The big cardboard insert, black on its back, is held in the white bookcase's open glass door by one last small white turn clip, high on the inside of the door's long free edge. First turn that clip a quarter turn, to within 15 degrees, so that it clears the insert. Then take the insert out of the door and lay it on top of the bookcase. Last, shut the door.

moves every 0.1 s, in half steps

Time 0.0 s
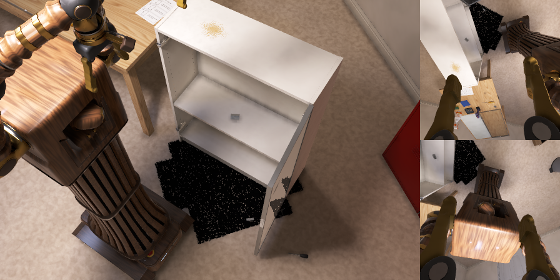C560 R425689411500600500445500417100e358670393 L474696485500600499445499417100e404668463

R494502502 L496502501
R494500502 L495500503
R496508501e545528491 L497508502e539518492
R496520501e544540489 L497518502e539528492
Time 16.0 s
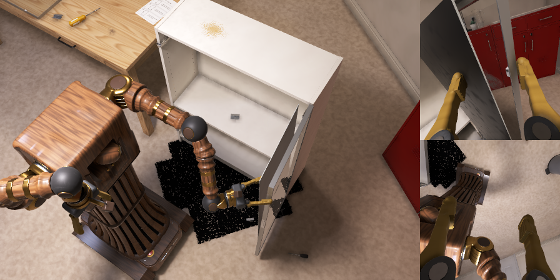C560 R402769351500600500445500417100e325734354 L534864408597500524524500403082e463807446

hold
hold
hold
hold
L493498522500498500500
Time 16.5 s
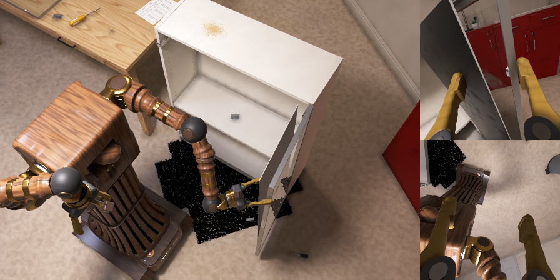C560 R402769351500600500445500417100e325734354 L534864408597500525525500403082e463807446

L485496530
L470496538
L462498544500498500500
L457498550
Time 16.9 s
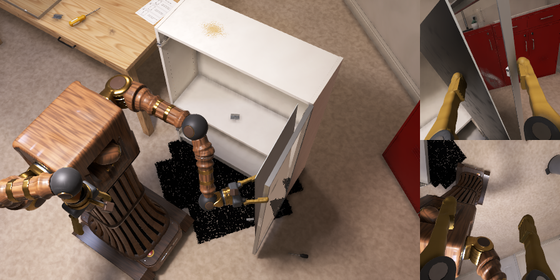C560 R402769351500600500445500417100e325734354 L530864410597500524524500403083e464805447

L455498554
L453498555500496500507
L456498555
L460498555502496499500
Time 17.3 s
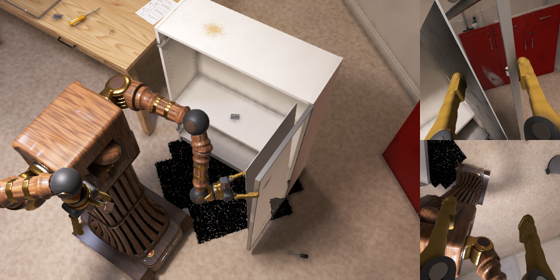C560 R402769351500600500445500417100e325734354 L521864416598501521521500402083e465801450

L466498553
L470498551
L474498550499494498500
L477498548e500504500
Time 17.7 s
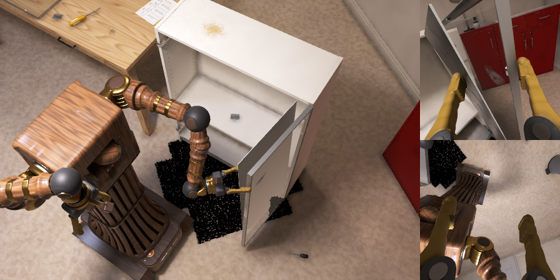C560 R402769351500600500445500417100e325734354 L515864421598500520520500402083e466799452

L482498544e497498495
L485498542e494500487
L484498533500496500500e494500487
L478498520e491496484
